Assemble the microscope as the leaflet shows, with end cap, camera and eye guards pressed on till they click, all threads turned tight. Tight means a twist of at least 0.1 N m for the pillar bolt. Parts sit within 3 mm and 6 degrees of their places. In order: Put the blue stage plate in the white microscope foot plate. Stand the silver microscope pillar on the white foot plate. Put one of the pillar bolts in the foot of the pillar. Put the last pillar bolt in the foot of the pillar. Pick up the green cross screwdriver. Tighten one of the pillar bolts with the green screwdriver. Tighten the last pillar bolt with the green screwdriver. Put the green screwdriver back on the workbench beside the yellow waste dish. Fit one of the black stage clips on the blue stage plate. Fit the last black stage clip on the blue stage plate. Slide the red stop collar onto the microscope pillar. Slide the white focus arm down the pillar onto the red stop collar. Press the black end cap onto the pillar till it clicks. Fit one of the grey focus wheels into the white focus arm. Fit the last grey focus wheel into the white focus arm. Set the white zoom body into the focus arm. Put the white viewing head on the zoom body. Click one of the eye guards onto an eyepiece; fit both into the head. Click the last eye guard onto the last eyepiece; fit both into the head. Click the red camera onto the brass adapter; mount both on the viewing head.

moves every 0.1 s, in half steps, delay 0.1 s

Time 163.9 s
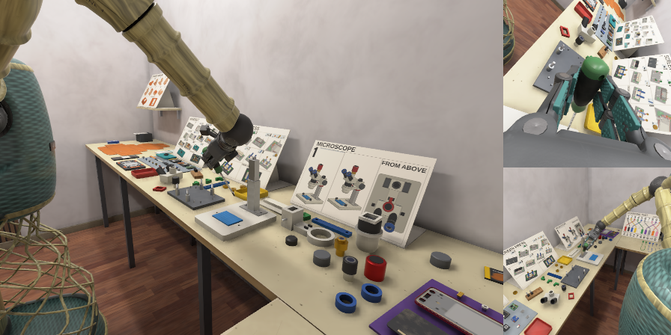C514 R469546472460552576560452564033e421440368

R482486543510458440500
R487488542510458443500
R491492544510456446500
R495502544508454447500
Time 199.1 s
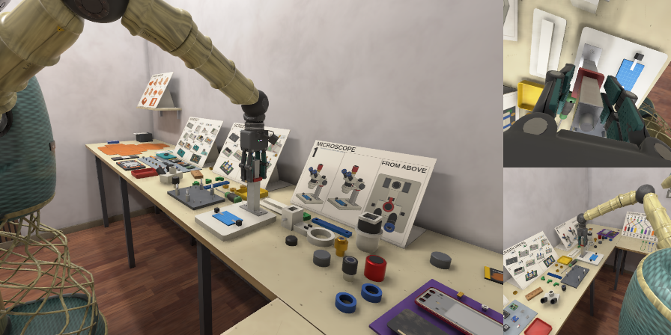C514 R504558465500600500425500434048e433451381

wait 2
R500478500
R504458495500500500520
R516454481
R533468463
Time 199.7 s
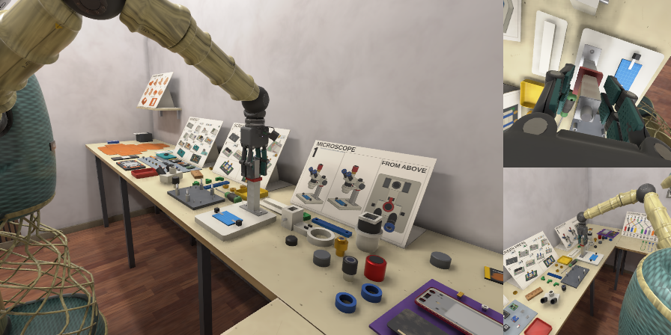C514 R505554465500600500425501434052e432449380

R561486445e505520479
R583504434498502501500e514536485
R583530441498504501500e523544501
R576552458499504498500e529548516
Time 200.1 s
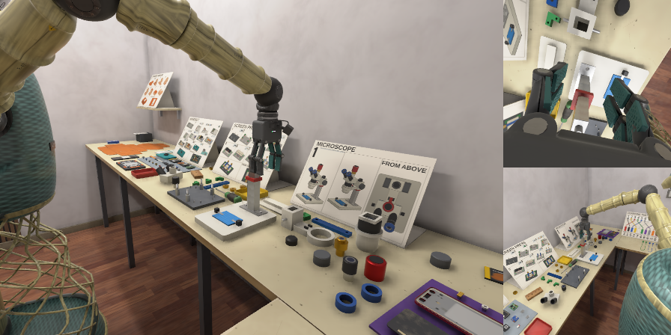C514 R516550454500600500425500434068e433452377

R570576473e535558527
R564590482e537564533
R546582488e527552527
R526560495e519536519
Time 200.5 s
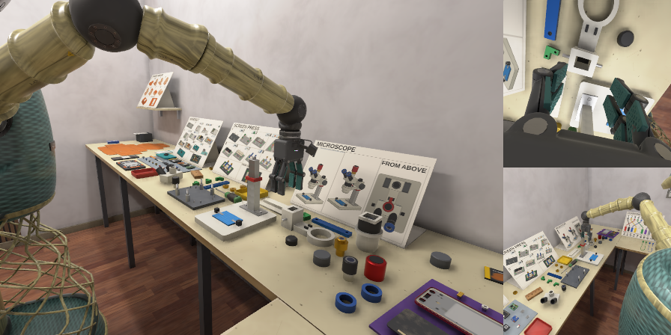C514 R532565446499600500424499435068e440465381

R510530500e509522506
R502510503e504508502
hold
R500500500
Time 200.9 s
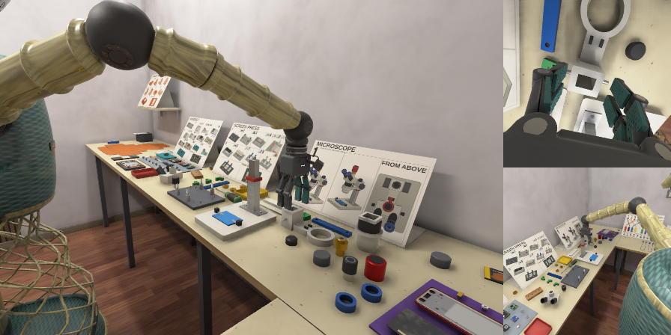C514 R536574446500600500424500436068e443470384

hold
hold
R498516504
R498532507501500502500
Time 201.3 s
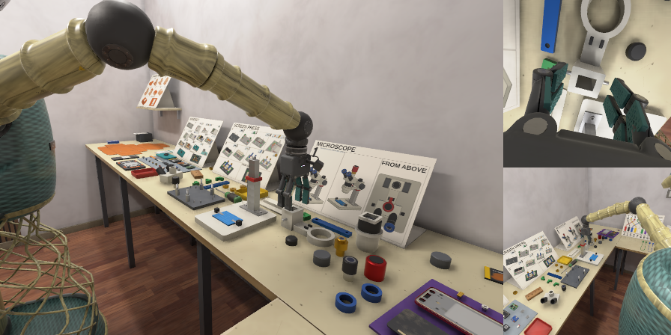C514 R536574446501600500424500436068e443470384

R498538504
R498530501
R498516501
R500504503
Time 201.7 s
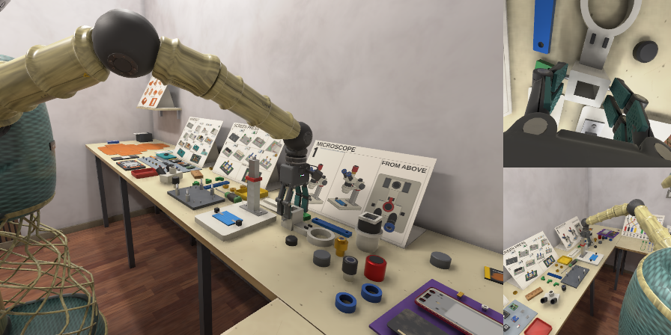C514 R535581446499600500424500436068e444474385

hold
hold
R497498500500500500472
hold
hold
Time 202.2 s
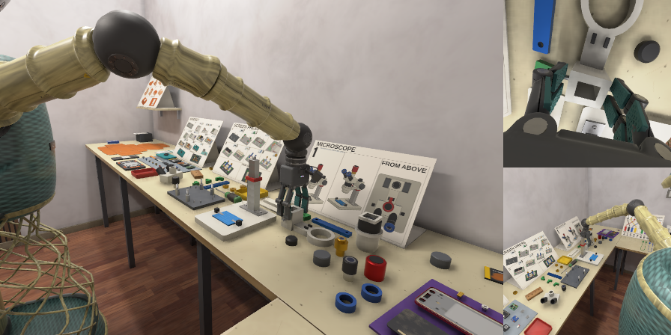C514 R535582446500600500424500435066e444474385

hold
hold
hold
R498476501500502500500
R497448502500508500500
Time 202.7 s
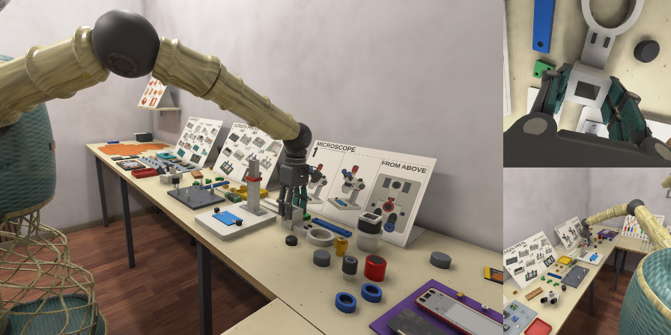C514 R535581446500600500424500436054e444474385

R492412509499528498500
R481388514497548500500e476436498
R476382518497560500500e473430500
R474390519500566500500
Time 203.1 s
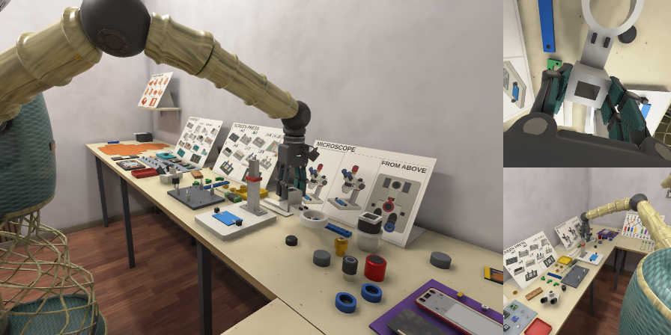C514 R533563448500600500409500457054e441464384

R471398521500568500500
R467404522498568501500
R461406524497570500500
R456410528499568498500
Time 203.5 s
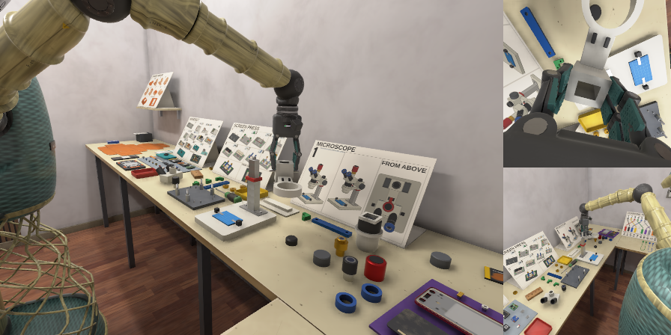C514 R527543452499600501400499507054e434449386

R451412529500566500500e459432515
R448418531498564501500e459436518
R442436533498558501500
R437454536498548501500
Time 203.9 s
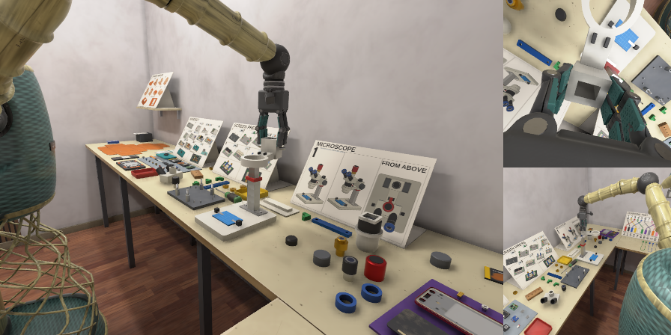C514 R517526458500600501416500554054e425434389

R438474534498538501500
R446488528498530501500
R469508515498518501500
R488520507
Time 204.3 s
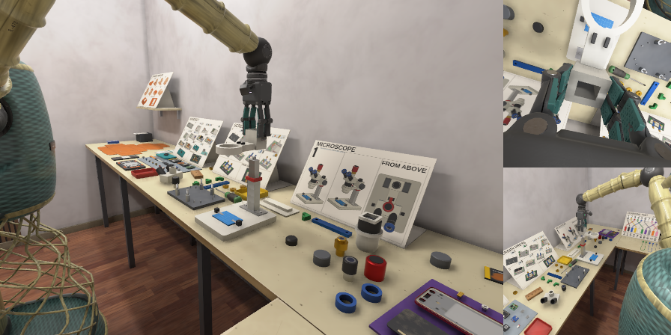C514 R505522465501600501433500574054e417424392

R498518501
R500506500
hold
hold
